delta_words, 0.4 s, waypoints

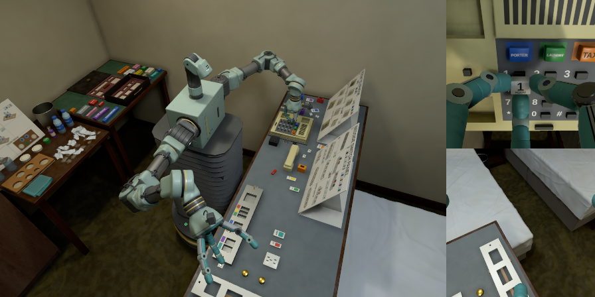R -29 745 317, 51 49 -71, -84 44 -31, 142, tips 0 -82 147, 71 41 147, -71 41 147. L 345 1119 1310, 0 100 0, 10 0 -99, 14, tips 0 18 146, 16 -9 147, -8 -5 143. Base. Camera 1182, -4 71 70, 100 6 0

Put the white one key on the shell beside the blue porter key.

R right 0 tipaway 0t500500500m500500500 L right 1 down 11 away 1 tipaway 0 close 14t500492496i493510495m502502499 B500500500
